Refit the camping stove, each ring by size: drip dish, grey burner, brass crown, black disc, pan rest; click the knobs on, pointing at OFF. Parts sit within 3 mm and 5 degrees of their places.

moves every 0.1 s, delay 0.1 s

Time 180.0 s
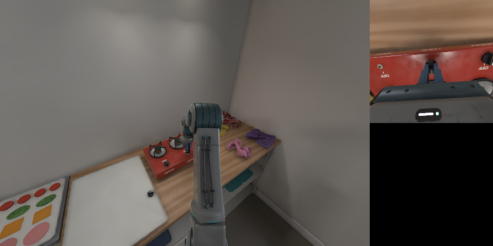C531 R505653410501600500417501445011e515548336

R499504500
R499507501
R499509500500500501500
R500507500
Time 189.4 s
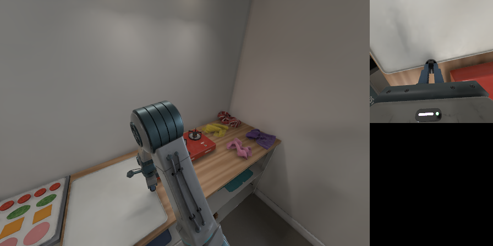C531 R456665353500600501456499590011e485537307

R531484530500481499500
R531486530500480499500
R532487531500480500500
R532488531500480500500
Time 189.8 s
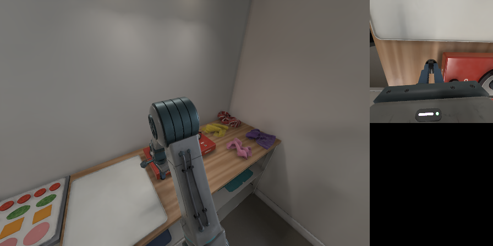C531 R471658367500600500430500572011e495535311

R532488531500481500500
R532489531500481500500
R533490532500480500500
R533491532501480500500e517505515
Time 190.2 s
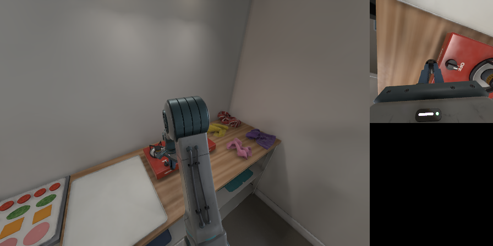C531 R483653378500600500415500552011e500536315

R532492532501481500500e518506516
R533492531500481499500
R533493531500480499500
R532493532500480500500
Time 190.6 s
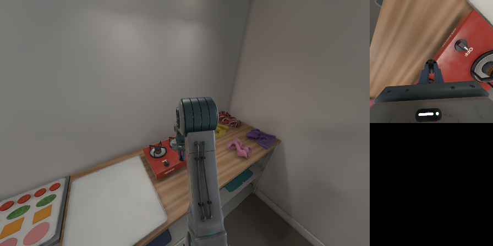C531 R497650392500600500404500526011e507538322

R533494532500481500500
R534495532500481500500
R533496532501480500500
R533497532501480500500
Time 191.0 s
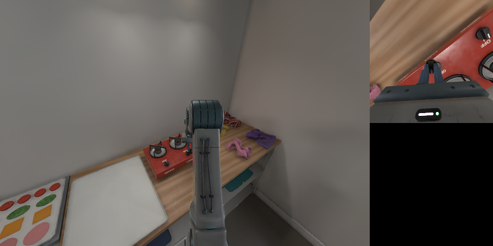C531 R511647405500600500400500498011e514543330

R533498532500481500500
R533500532500481500500
R533503531501481500500
R532505530501481500500
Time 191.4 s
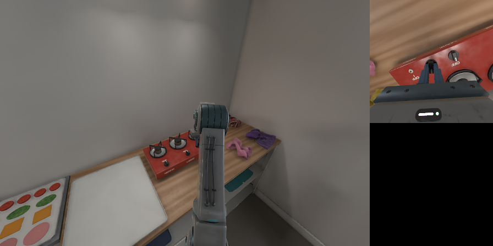C531 R525646419500600500405500470011e521551339

R529509528500483500500
R525512525500487499500
R518513518501492499500
R510511510501496500500
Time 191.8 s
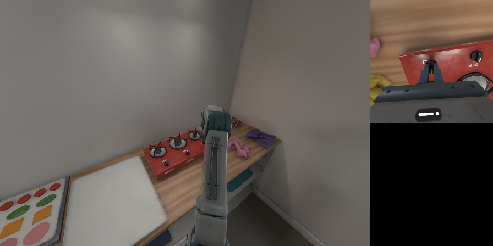C531 R537650430500600500415500448011e529562348

R504507504
R501503501
hold
hold
